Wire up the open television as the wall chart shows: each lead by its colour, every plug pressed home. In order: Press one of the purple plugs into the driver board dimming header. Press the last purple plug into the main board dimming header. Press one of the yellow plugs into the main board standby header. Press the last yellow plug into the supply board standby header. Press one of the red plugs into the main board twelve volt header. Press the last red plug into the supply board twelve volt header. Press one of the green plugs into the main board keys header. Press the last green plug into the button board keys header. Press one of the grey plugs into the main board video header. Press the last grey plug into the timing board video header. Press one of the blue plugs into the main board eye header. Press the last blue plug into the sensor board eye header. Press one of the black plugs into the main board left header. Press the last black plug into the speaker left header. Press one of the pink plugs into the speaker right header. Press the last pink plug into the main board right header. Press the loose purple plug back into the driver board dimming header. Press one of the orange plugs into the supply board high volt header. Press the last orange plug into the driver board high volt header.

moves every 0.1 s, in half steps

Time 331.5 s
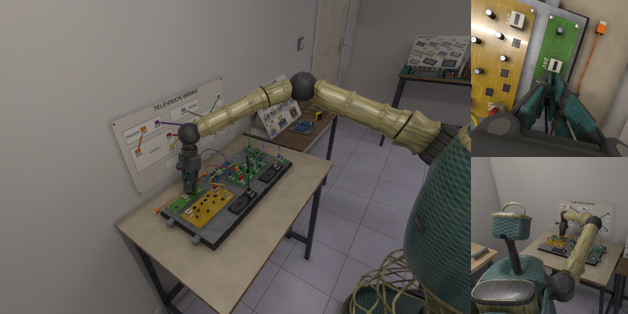C534 R442658439487598483420500560008e562577485

hold
R503504503
R503498503
hold
hold
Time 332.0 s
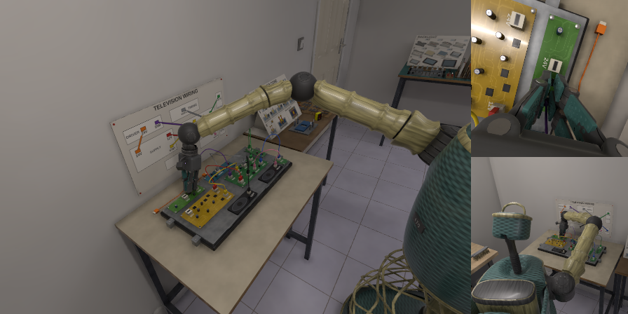C534 R442658439487598482420500560008e562577486

hold
R503498503501500497510
hold
R503498503
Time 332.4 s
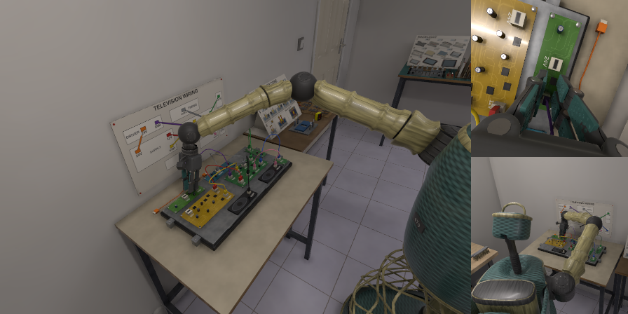C534 R442658440487598482420500560018e562577486

hold
hold
R498488496
R495470493501500502512
